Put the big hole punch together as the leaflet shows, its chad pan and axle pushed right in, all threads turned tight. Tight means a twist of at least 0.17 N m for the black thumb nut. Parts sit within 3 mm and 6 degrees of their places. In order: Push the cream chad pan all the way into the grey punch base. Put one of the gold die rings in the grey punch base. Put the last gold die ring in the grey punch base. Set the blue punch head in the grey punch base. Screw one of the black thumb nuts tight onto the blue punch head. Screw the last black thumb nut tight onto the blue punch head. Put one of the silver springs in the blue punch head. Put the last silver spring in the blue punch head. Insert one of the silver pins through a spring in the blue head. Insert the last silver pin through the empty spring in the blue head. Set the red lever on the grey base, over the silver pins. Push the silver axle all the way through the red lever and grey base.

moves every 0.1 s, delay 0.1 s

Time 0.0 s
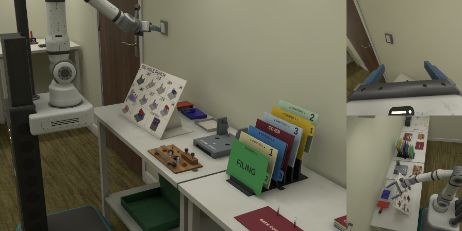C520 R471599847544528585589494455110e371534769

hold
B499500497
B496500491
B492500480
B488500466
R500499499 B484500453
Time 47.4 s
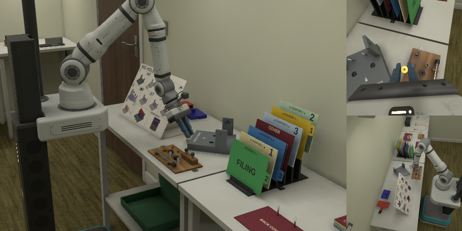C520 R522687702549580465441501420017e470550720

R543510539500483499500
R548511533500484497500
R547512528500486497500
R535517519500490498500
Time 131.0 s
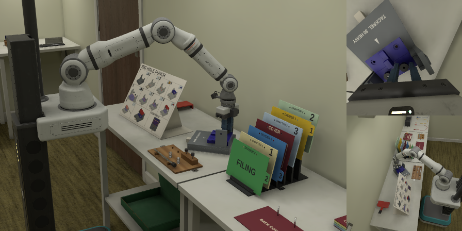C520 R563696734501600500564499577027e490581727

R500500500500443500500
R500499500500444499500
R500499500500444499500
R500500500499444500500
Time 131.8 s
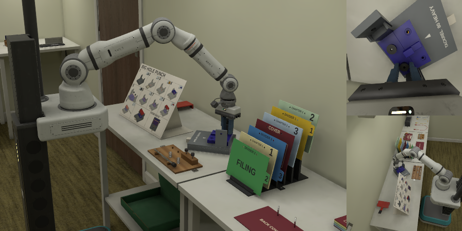C520 R563696734501600500423501564027e490581727

R500500500500444500500
R500500500500444500500
R500499500500444499500
R500500500500443499500
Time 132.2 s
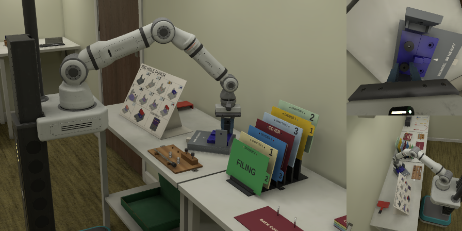C520 R563696734501600500400501491027e490581727

R500500500500443500500
R500500500500444500500
R500499500500448500500
R499499500500466500500
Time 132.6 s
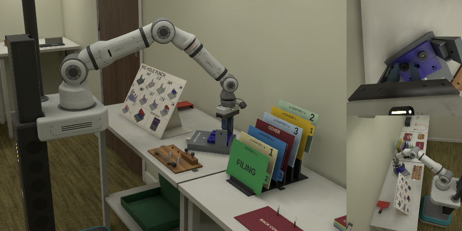C520 R563697734501600500436501423027e490581727

R500500500500486500500
R500500500
R500500500500500499490
hold
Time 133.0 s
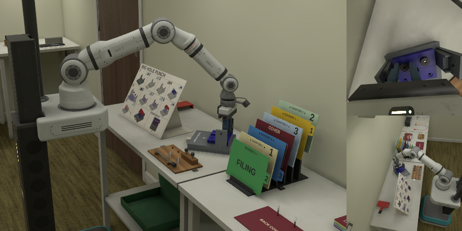C520 R563696734501600500454501411027e490581727

R500500500500500500500
hold
R500500500
hold
R500500500500504500500
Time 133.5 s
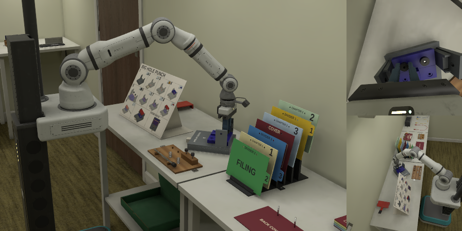C520 R563696734502600500454501411021e490580727

R500500500500522500500
R500500500500542500500
R500500500500553500500
R500500500500556500500
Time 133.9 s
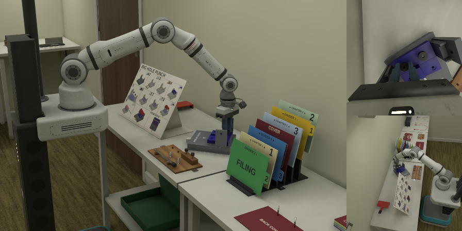C520 R563696734502600500424501435021e490580727

R500500500500556500500
R500500500501556500500
R500500500501556500500
R500500500501556500500
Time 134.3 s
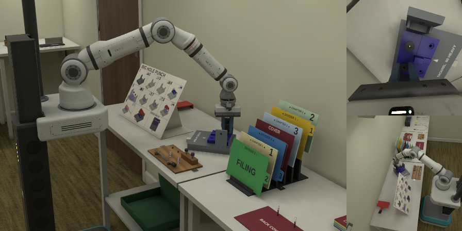C520 R563697734502600500400502507021e490580727

R500500500500556500500
R500500500500557500500
R500500500501557500500
R500500500501556500500
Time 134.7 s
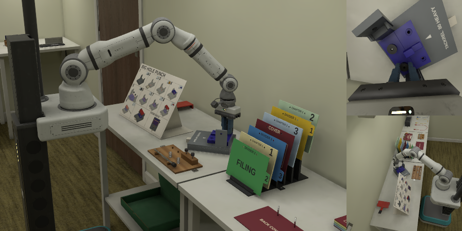C520 R563697734502600500435502576021e490580727

R500500500501556500500
R500500500501556500500
R500500500501556500500
R500500500501556500500
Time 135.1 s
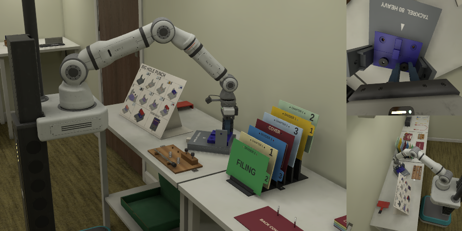C520 R563697734502600500507500600021e490580727

R500500500501557500500
R500500500501557500500
R500500500501556500500
R500499500501556500500
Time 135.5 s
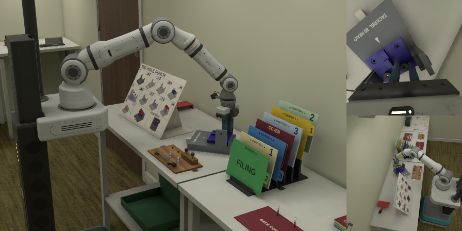C520 R563697734501600500576499565021e490581727

R500499500501556500500
R500500500500556500500
R500499500500556500500
R500499500500556500500
